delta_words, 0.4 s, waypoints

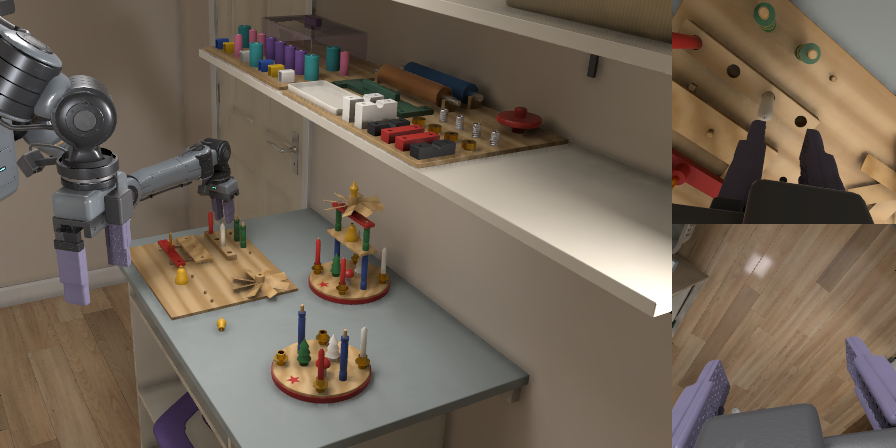R -277 460 853, 0 100 0, -23 0 -97, 94. L -290 912 2065, 9 99 11, 84 -1 -54, 30. Base. Camera 1043, 2 41 91, 100 -4 0

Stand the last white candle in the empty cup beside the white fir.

R right 0 L left 8 down 9 away 18 tipaway 0 B500500500
